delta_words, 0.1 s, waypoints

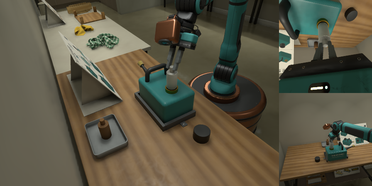R 88 354 594, -31 88 -36, 77 0 -64, 17. Camera 583, -5 62 79, 100 9 0

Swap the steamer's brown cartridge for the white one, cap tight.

R down 8 tipaway 0 close 17
